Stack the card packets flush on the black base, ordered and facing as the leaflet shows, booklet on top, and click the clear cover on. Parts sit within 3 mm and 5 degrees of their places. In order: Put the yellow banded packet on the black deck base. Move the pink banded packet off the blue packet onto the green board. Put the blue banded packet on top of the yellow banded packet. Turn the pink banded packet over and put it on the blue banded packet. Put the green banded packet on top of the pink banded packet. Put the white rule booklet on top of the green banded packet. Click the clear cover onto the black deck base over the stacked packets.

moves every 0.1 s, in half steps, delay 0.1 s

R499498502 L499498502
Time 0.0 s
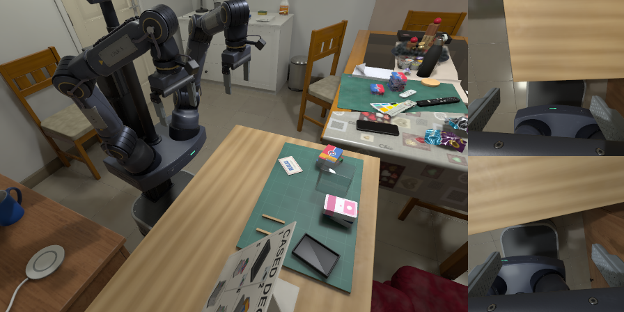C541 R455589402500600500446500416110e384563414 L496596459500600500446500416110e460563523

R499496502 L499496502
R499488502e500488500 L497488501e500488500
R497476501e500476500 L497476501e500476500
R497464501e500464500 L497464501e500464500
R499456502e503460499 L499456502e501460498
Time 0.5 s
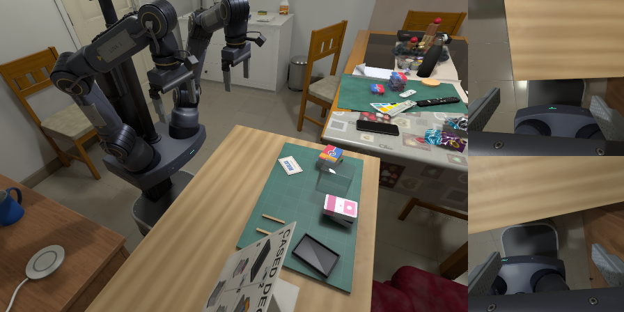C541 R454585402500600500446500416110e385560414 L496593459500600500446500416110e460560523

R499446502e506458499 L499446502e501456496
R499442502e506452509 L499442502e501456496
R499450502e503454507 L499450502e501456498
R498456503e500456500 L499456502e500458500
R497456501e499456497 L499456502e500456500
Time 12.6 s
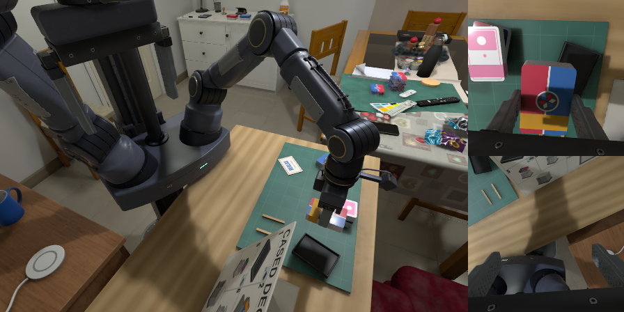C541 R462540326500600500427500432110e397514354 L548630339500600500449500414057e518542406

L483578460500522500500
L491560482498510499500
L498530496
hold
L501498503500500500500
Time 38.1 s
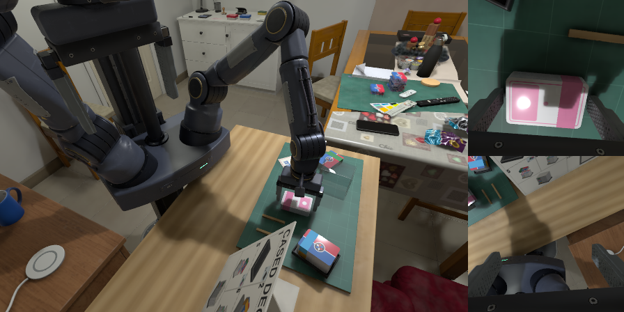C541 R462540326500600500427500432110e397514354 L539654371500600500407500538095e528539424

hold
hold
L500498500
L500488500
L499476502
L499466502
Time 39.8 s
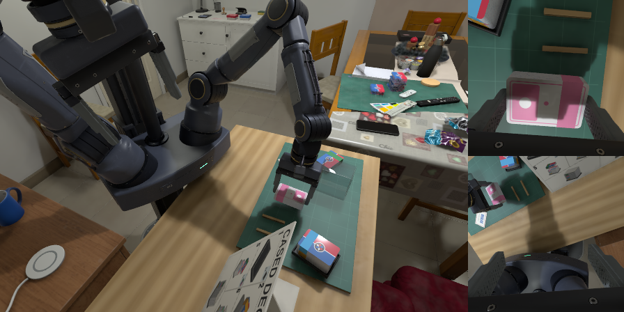C541 R465545329521596520430529435093e388514355 L532642369481597483412490546087e531537439

R525554531551500445500 L431440485446516545500
R525560531550500444500 L432438483444516544500
R527572532551502442500 L430436482442514543500
R526580529550502444500 L429434484442512543500
R526592529546502449500 L427434483442510540500
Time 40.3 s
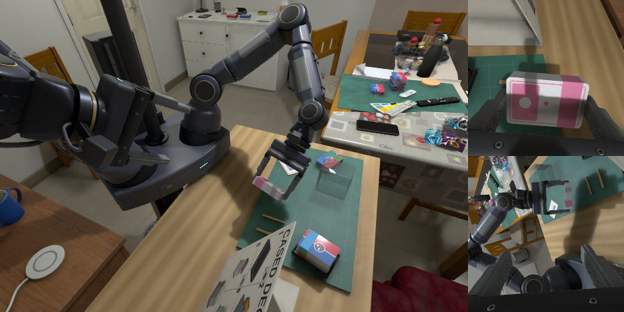C541 R472562338562552558462585465084e381514355 L513626364442561446425486565087e544555466

R528606531543502454500 L427432480440508539500
R526614529536500461500 L425432476441506538500
R524616528527500470500 L424436473445504535500
R523618527519500479500 L433454474461502527500
R521612526512500486500 L452472478478500514500
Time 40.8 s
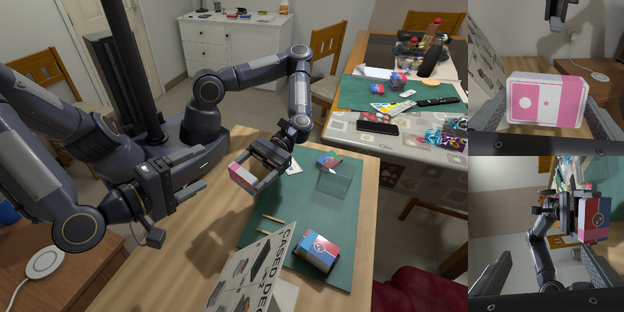C541 R479587344573509568493600494084e393524335 L496611358427512433432497573087e551585473

R516590523506500492500 L473488487491500506500
R510560514
R504530508
R501510503
hold
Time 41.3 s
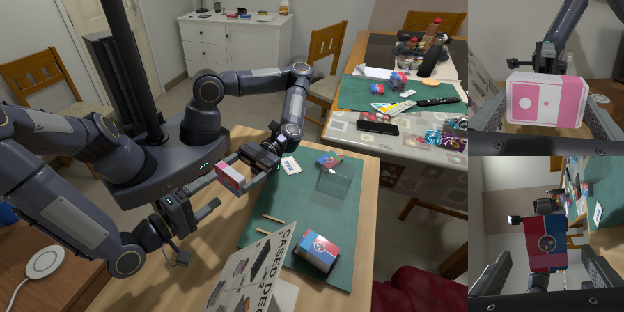C541 R483607349573500568500600500084e403539319 L490608355426500432432500574087e552595470

R497498501500500500500
hold
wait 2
R497496501 L497498501
hold
hold
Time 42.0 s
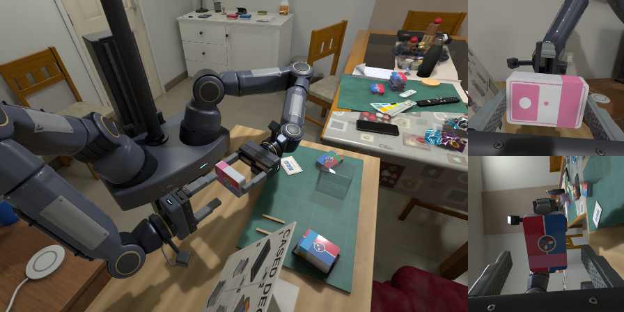C541 R483607348573500568500600500084e403539320 L490608355426500432432500574087e552595470

hold
R512500515
R523500527
R529498532
R527498528
R524498526
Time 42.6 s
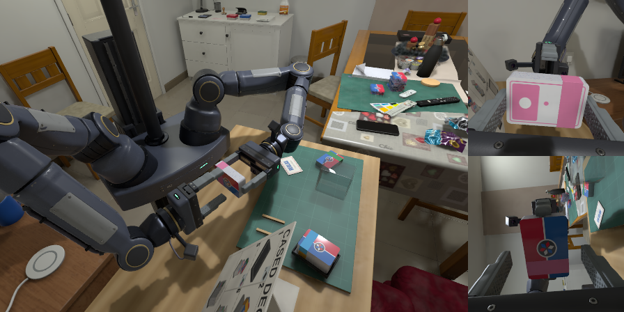C541 R487607353573500568500600500084e406539320 L490608355426500432432500574087e552595470

R519500522
R510500514
hold
hold
R497498501498500499460
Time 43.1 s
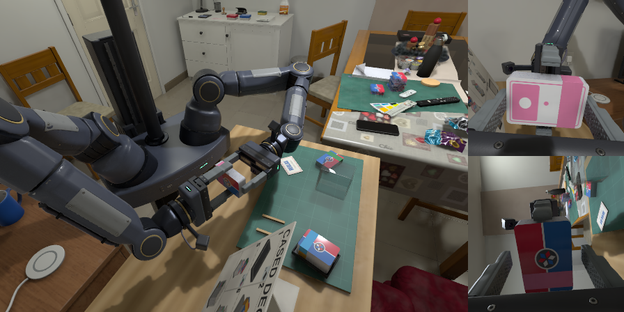C541 R491607357573500568500600500084e408540320 L489608355426500432432500574087e552595470

hold
hold
hold
hold
hold
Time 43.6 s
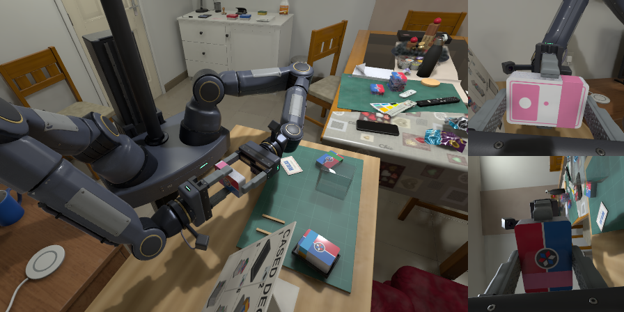C541 R491607357573500568500600499058e408540320 L489608355426500432432500574087e552595470

hold
hold
L499500502500500500517
hold
hold
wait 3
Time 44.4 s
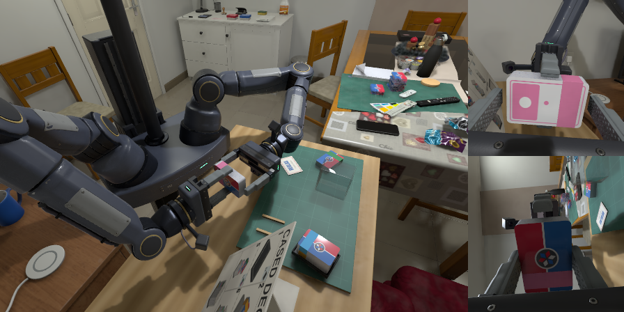C541 R491607357573500568500600499057e408540320 L490608355426500432432500574104e552596470

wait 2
R485492490 L512498515
R469482482 L530498530
R456448480494500506500 L554498553
R457416481486500514500 L572500568
R483404482471498529500 L584500580
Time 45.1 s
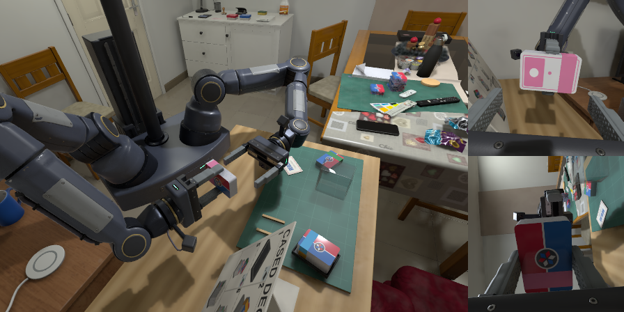C541 R485600353573504568497600497057e402535323 L498608362426500432432500574104e550594477

R517416478459498540500 L585500581
R551438471451498549500 L572498565
R569466469451498549500 L546498543
R583490466449498548500 L521498519
R589508468449498548500
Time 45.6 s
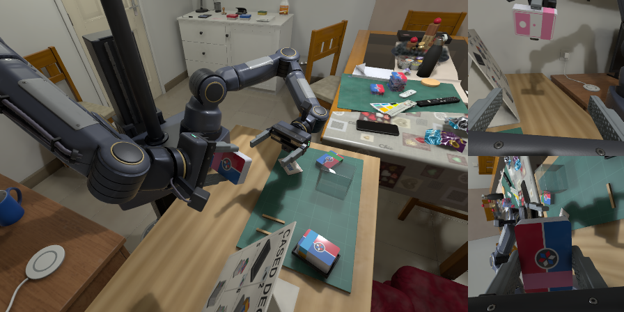C541 R496585345557561555459579455057e399517346 L515608379427500432432500573104e544590493

R596526468449500550500 L499498502
R602544467449498550500e657528521
R600562469454498546500e669548529 L499500502
R592574470459498540500
R587590471464498536500
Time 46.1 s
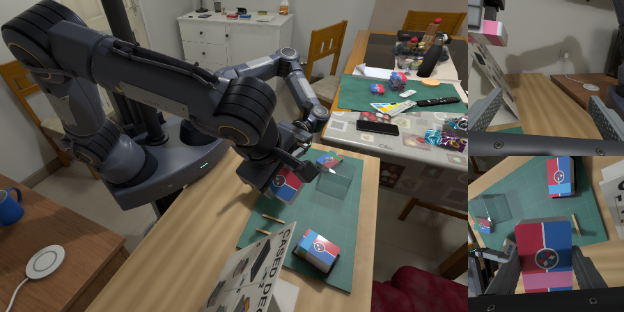C541 R520594338526593525437536431057e428523350 L515608379426500432432500574104e543590493

R578600473470498530500
R566610477479498524500
R557614480485498519500
R546618482489498512500
R536616486492498509500
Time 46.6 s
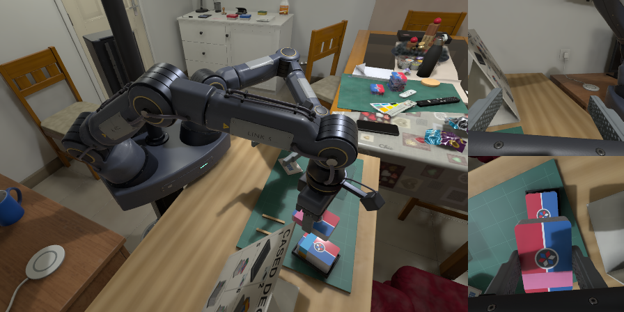C541 R540623331503600502434503425057e465554355 L515608379426500432432500574104e543590493

R524596490
R512566493499500502500
R502532497
hold
hold
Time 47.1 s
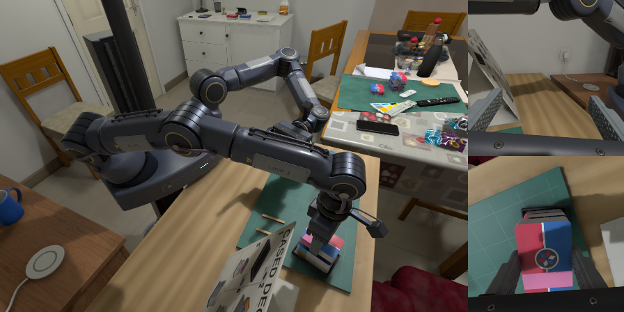C541 R545638330500600500434500425057e471568355 L515608379426500432432500574104e543590493

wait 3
R494500501 L497498498
hold
R496498499 L496498499
hold
hold
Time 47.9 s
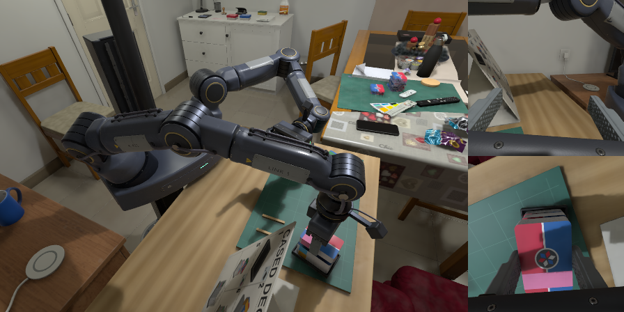C541 R545639329500600500434500425057e471568355 L515608379426500432432500574104e544590493

R493506500
R491516499499500502515
hold
hold
R497496501
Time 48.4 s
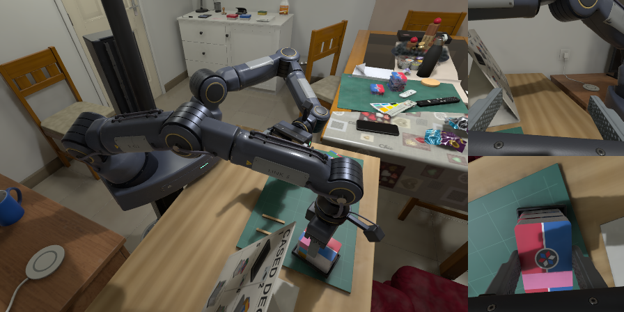C541 R544641329499600500434499425060e471569355 L515608379426500432432500574104e544590493

hold
hold
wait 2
R497478501 L512502508506500492480
R496454499 L528508519515500481500
R493422500 L551514532525500466500
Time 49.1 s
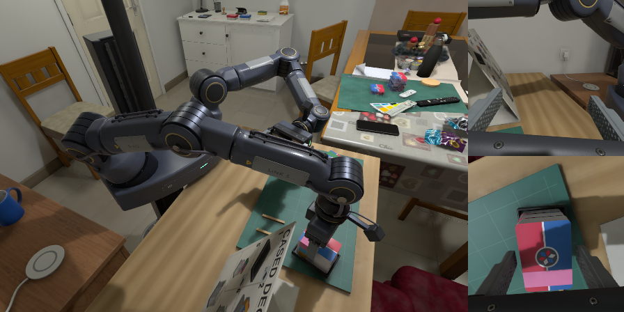C541 R544640329499600500434499425072e471568355 L516608379426502432432500574104e543588493

R489402502 L570522542536500454500
R481386504 L585528550542502449500
R466382504 L590530553544502445500
R449382504 L595532556545502444500
R434392509 L594532558546504446500
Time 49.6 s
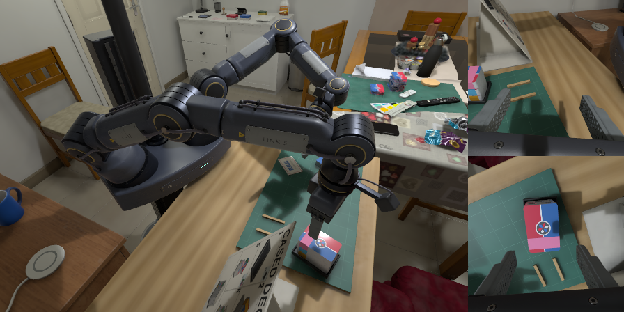C541 R541615330500600500434500425072e466556356 L535614390436550441433503575084e538562491

R417402512 L597536560547504445500
R403414512 L599540561547504445500
R390432513 L600546562547504445500
R382450515 L599554561546504446500
R377468514 L592566557543504450500
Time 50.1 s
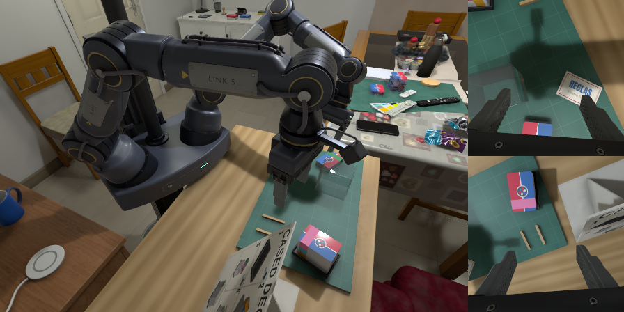C541 R519591332500600500434500425072e445529359 L561624406470591473437502578084e533545481

R372482515 L580576549537504455500
R369500516 L551570532526502469500e522520474
R371512517 L522554514513502485500e521522487
R372528515 L505532503
R380540514
